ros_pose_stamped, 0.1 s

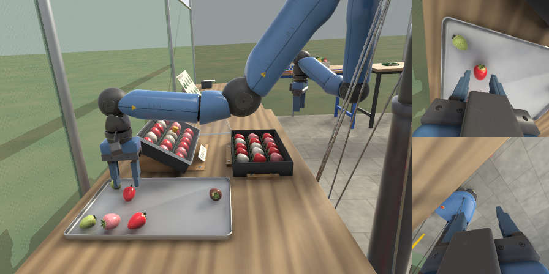R 308 -383 90, -1 0 -100, 1 -100 0, 71. L 523 502 60, 0 0 -100, -83 -56 0, 45. Base. Camera -52 935 421, 54 -77 -34, -83 -55 -5
right_pose: {position: {x: 0.3083, y: -0.3829, z: 0.0904}, orientation: {x: 1.000, y: 0.003, z: -0.003, w: 0.001}}
right_gripper: {position: 0.0705}
left_pose: {position: {x: 0.5226, y: 0.5021, z: 0.0595}, orientation: {x: 0.883, y: -0.468, z: -0.001, w: 0.001}}
left_gripper: {position: 0.0454}
base: {forward: 0.0000, left: 0.0000, turn_left: 0.000}

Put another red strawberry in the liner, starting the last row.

right_pose: {position: {x: 0.3080, y: -0.3831, z: 0.0905}, orientation: {x: 1.000, y: 0.003, z: -0.002, w: 0.001}}
left_pose: {position: {x: 0.5226, y: 0.5020, z: 0.0559}, orientation: {x: 0.884, y: -0.468, z: -0.001, w: 0.001}}
